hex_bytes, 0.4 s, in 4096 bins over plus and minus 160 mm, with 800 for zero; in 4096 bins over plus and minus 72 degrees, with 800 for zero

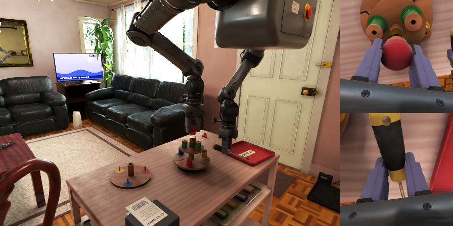R 284 455 954, 0 100 0, 65 0 76, 27. L 110 339 934, 0 100 0, 94 0 34, 40. Base. Camera 1330, 0 27 96, 100 -1 0

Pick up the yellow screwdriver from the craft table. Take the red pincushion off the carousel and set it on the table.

8037FF7F6800800800D235F27FF8027FD7F58F4AC5800800800
